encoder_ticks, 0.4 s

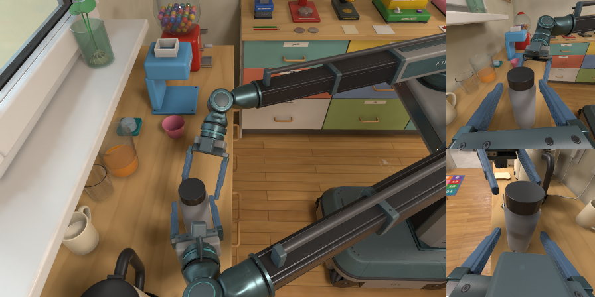R joints -19 177 200 52 -63 -70, 833 281 927, 20 81 -55, 97 -25 0, 80. L joints 29 214 228 73 -106 85, 836 358 990, 20 -94 -28, -98 -21 0, 72. Torso joints 571. Camera 745 703 1573, 4 -66 -75, -100 -3 -2
1828,177,200,2634,1335,1254,80,2379,214,228,2875,838,3017,72,571

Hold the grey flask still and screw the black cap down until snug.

1869,163,185,2646,1301,1225,80,2420,224,237,2870,799,3003,80,571
